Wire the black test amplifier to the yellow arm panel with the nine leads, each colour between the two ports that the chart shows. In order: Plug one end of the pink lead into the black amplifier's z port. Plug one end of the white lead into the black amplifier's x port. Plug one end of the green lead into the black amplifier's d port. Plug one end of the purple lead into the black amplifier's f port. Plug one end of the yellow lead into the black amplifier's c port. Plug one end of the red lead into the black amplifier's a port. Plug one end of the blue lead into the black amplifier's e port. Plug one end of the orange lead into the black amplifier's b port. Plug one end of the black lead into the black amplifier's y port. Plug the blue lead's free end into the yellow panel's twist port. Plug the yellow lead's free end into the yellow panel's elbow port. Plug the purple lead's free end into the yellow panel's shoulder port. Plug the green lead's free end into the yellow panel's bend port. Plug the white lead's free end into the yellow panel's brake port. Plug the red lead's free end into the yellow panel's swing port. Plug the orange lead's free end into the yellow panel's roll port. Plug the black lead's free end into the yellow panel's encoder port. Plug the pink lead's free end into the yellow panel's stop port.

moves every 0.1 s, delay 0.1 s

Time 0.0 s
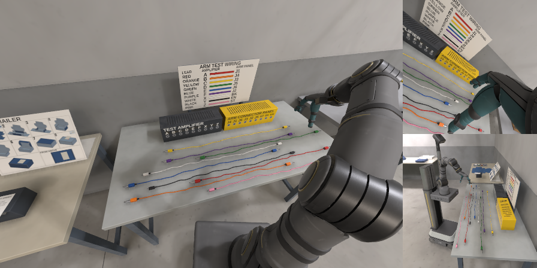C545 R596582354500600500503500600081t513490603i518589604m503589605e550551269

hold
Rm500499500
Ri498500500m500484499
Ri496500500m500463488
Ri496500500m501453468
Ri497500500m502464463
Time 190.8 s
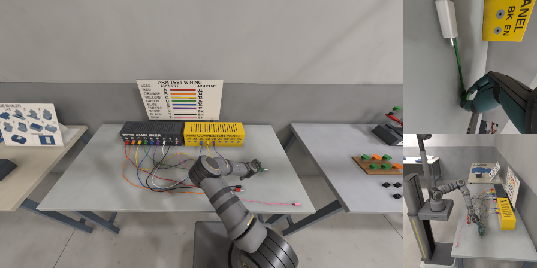C544 R595684365571571494509500600003t513529604i514550605m505537557e508601311

hold
hold
R495490503m500500498
R489479506500499501500
R479467510500495501500
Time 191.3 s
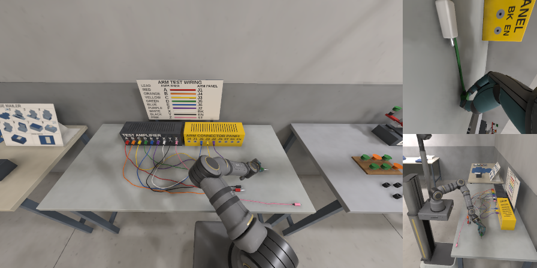C544 R595684365571571494509500600003t513529604i513550605m505537555e507601311

R472462512499489501500m500501499
R468468514500483500500
R467477514500478500500
R469487513500475500500
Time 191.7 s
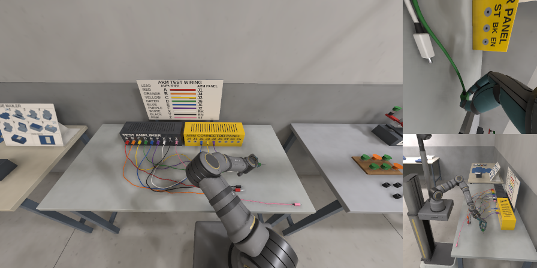C544 R586673369570571502498500600003t513529604i513550605m505538553e506589306

R469493513500474501500e502485494
R470496512500473501500
R470497512500473501500
R471497512500473501500
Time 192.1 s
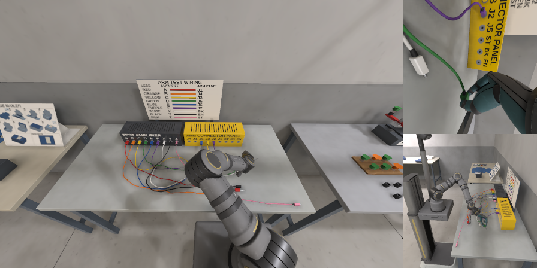C544 R578671373568571518475500597003t513529604i513550605m505538553e506585305

R472497512500473501500
R472497512500473501500
R472497512500473501500
R471497512499472501500
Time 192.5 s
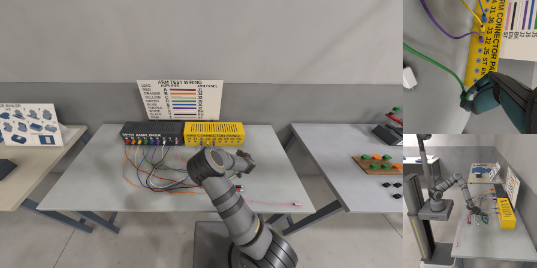C544 R568670378559571537447500585003t513529604i513550605m505538553e509582305

R472497513499472501500
R472497513499472501500
R472497513500473501500e508502507
R472496513500473501500e507505508
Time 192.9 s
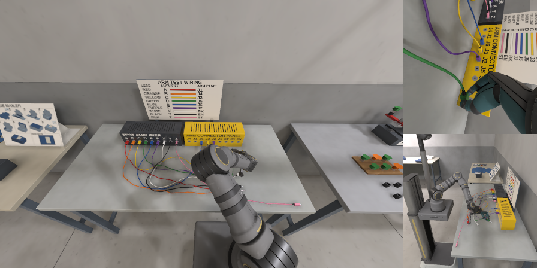C544 R559669382546572552425500566003t513529604i513550605m505538553e512581307

R472496513500473501500
R473497513499473501500
R473497514499473501500
R473497514499473501500
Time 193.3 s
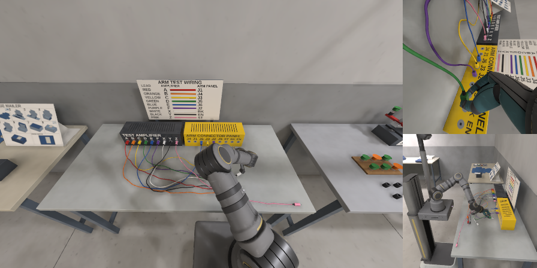C544 R550668387530572562410500543003t513529604i513550605m505538553e514584310

R473497514500473501500
R473498514500473501500
R475501515500474500500
R480509516500479500500
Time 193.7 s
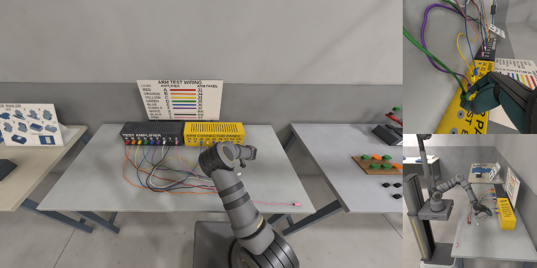C544 R542668390514573567402499521003t513529604i513550605m505538553e517586312

R486517518499485500500
R492518520e510526513
R497514520
R499508515
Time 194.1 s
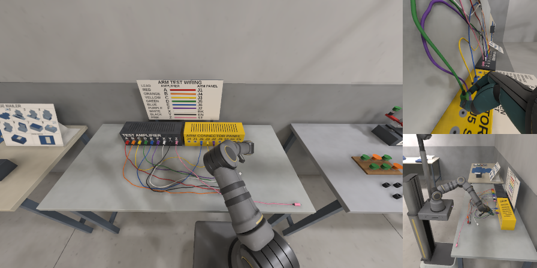C544 R536671396501573568400500502003t513529604i513550605m505538553e520592316

hold
hold
hold
hold
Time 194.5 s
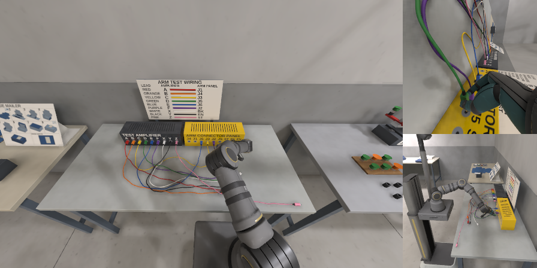C544 R536673399500573568400499501003t513529604i513550605m505538553e522595317

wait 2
R501500500499500500500
R501500501497501500500
R501500501495501500500
R500499502494501500500
R500499504
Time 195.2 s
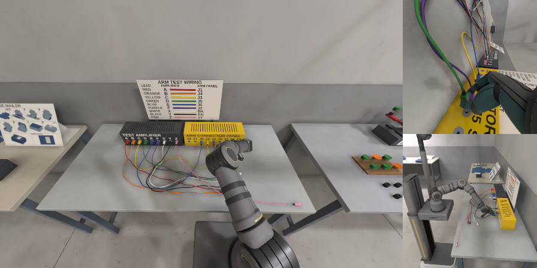C544 R536673399500575566400500501003t513529604i513550605m505538553e522595318

R500499505
R501499507
R501499507
R501500505
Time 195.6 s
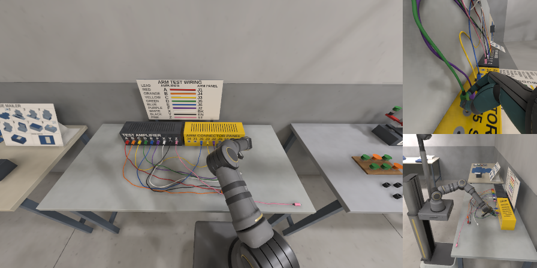C544 R536673401501577563400500502003t513529604i513550605m505538553e523596318

hold
hold
hold
R500499505t502513496i502489496
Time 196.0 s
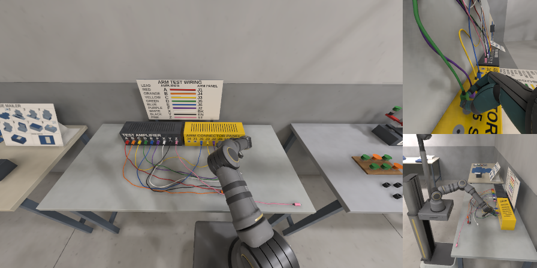C544 R536673402501577563400500502003t513529604i513550605m505538553e523597318

R500499509t503521492i503481492m500500501
R501499513t503525489i504477489
R501499514t503525488i503476488
R500499514500501500500i502475488m500500499
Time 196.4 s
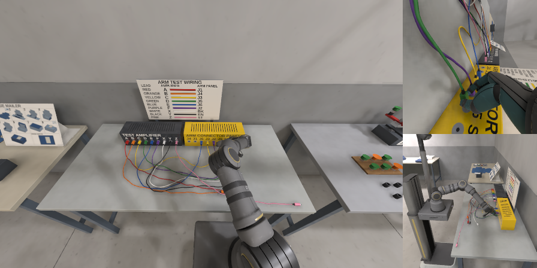C544 R536673405501577563400500501001t514530604i514550605m505538554e525598319

R501500515
R501500515t502524489
R501500516
hold
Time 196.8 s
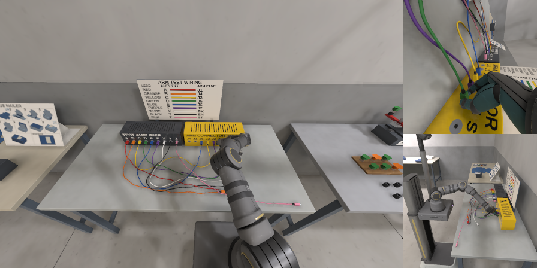C544 R536673408501578563400500502001t515530604i515550605m505538553e527600321

hold
R500500506
hold
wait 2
R501499501t500513495i501487495
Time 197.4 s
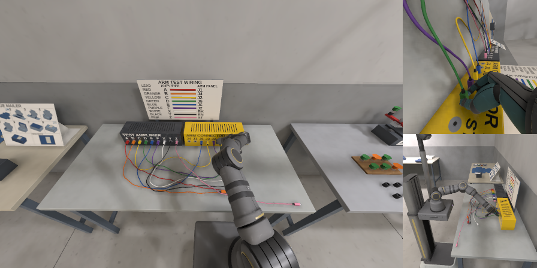C544 R536673409501578563400500502001t516530604i515550605m505538553e527601321

R501496496t499500500i500499500
R501487487t500499500i500501500
R502478478500503500500t500499500i500501500
R504476471501509500500t500499500i500501500e475467483
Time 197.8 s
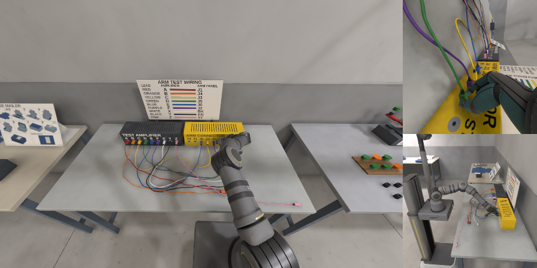C544 R536672407501578563400500502005t515528604i514553606m505538553e526599320

R507481468501517500500t500501500i500499500e470467478
R509490470502523500500t499493500i500506500m500499504
R511496471501527500500t498493500i499505500m500500505
R512500472501528500500m500500505
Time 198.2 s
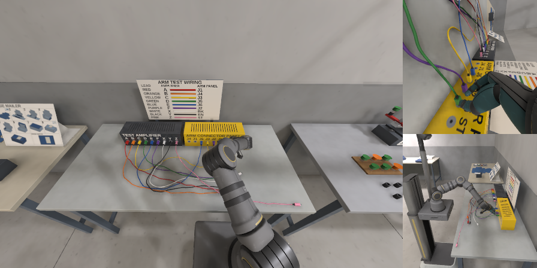C544 R538666398514576563402499522010t515524604i514556606m505537556e517588313

R513501473501528500500t498497500m500500505
R513502473501528499500i499500500m500500505
R513502474501528499500m500499503
R512502474501528499500m500500502
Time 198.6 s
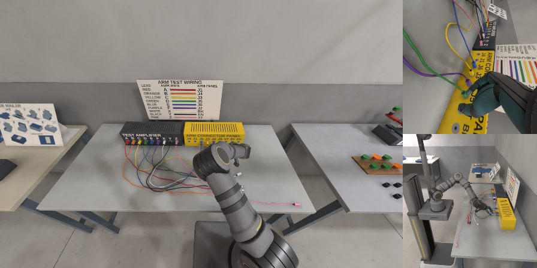C544 R542666391529576559411499545014t513521604i513557606m505537561e512583308

R512503475501529499500e476494476
R513504475501529498500
R513505475501529498500
R513506476501529498500
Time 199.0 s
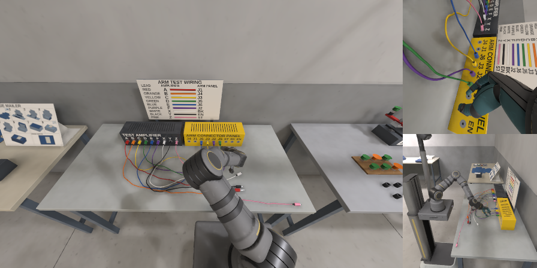C544 R547667382548574547430499572014t513521604i513557606m505537562e504580299

R513507476501528498500
R513508476501528498500
R513510476501528498500
R513511476501529498500
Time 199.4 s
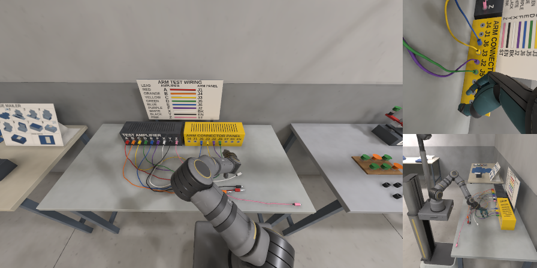C544 R551670375560573532454499589014t513521604i513557606m505537562e497583293

R513512476501529498500
R513512477500528498500
R512512479500526498500
R511511482500522499500
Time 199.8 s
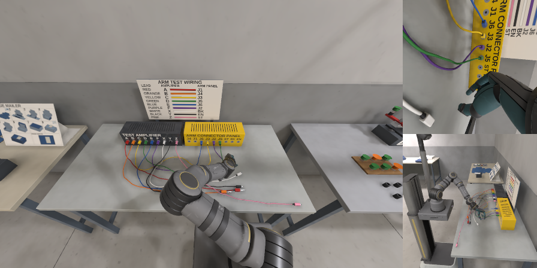C544 R555673368568572516478499597014t513521604i513557606m505537562e492588289

R508509486500517499500
hold
R503503496
hold
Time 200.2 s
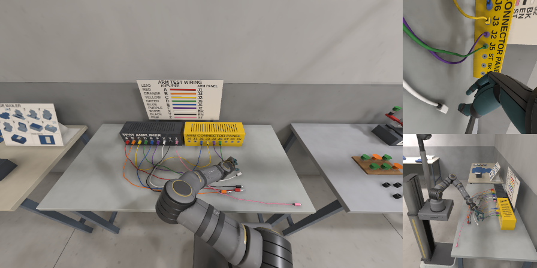C544 R557675363570571504495499600014t513521604i513557606m505537562e488595286

R502500499500501500500
R501500500
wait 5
R502500501
hold
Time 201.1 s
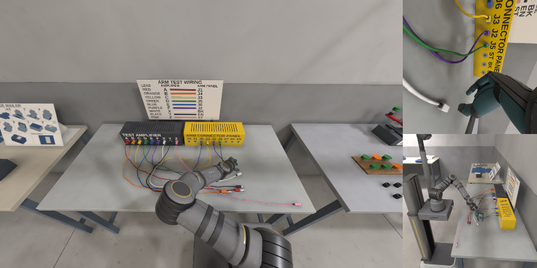C544 R557675363570571503496499600014t513521604i513557606m505537562e487595286

hold
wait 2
R501502497500496500500
R502504494500492500500
R503506490499487500500
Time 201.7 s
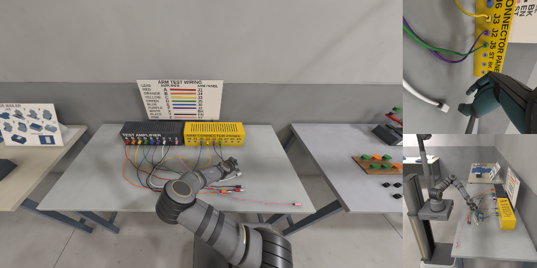C544 R557676363570571504495499600014t513521604i513557606m505537562e488595286

R503506488499484500500
R504507486499482500500
R504508485500481500500
R504510486500481500500e500509505
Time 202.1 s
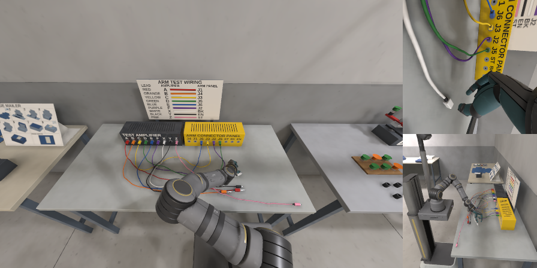C544 R558677361569571513481500598014t513521604i513557606m505537562e488594286

R505512488500483500500e499514506
R505515492499488500500e500518508
R505517496
R504514499
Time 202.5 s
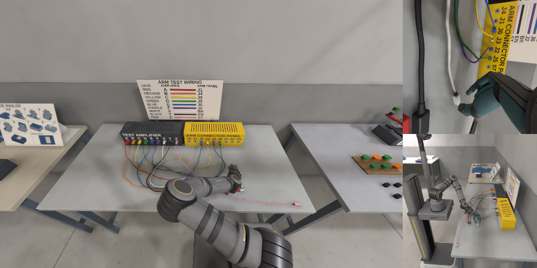C544 R559681357566570526463500593014t513521604i513557606m505537562e488599288

hold
hold
hold
hold
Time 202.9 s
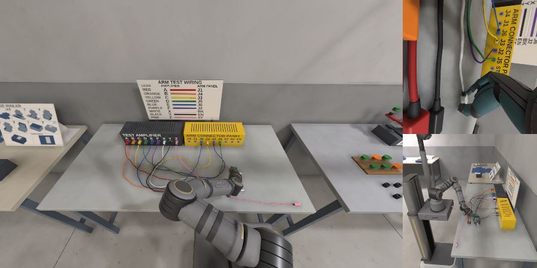C544 R560684357566571527462501592014t513521604i513557606m505537562e488601289

Rt500502500i500496500
Rt500504500i500494500
Rt500504500i500494500
Rt500504500i501494500
Rt500504500i501494500
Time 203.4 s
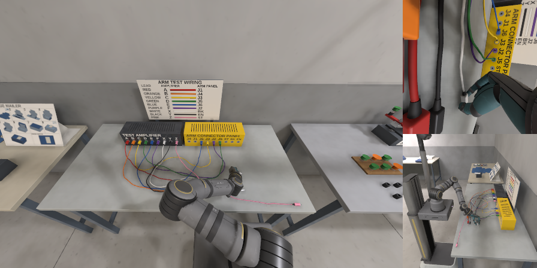C544 R560684357566571527462501592007t513525604i513552606m505537562e488601289

Ri501494500
Rt499504500i500494499
Rt500503499i500495498
Rt501507498i501492497m500500498
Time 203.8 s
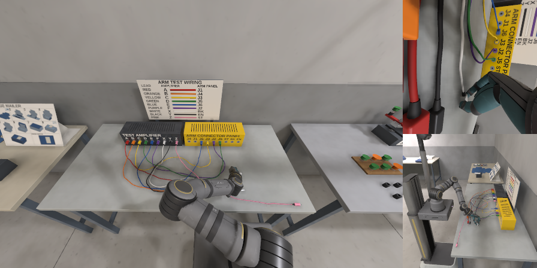C544 R560684357566571527462501592004t513526605i513548606m505537562e488601289

Rt501511497i502490496m500500497
hold
Rt501511497i502489496m500500497
hold
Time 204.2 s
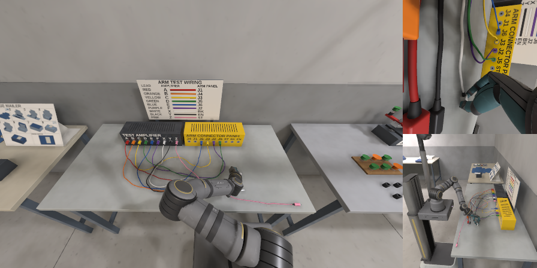C544 R560684357566571527462501592002t513527604i514547606m505537559e488601289

Rm500500497
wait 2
R500489506500499500500m500500498
R500478513500498500500
R499465523500494501500
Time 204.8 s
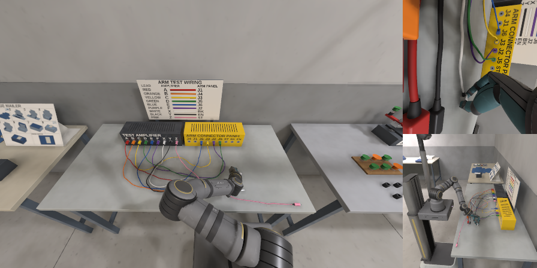C544 R559684357566571527462501592002t513527604i514547606m505537556e488601289

R499461530500488501500m500500498
R499466533500482501500
R500476532500477501500
R501486530500474500500e522497527
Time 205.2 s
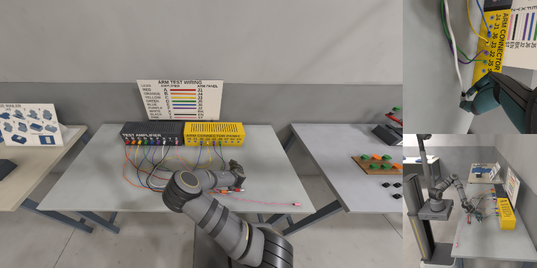C544 R559674365562571532453501588002t513527604i514547606m505537554e493591292

R501492528500472500500e522505529
R501495528500471501500e523509530
R500495528500471501500e525510530
R501495528499472501500
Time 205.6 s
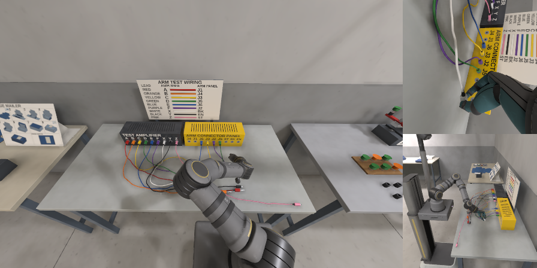C544 R558670374552571548431501573002t513527604i514547606m505537553e499590300

R500495528499472501500
R501495528499472501500
R501495528500471501500
R502496528500471500500
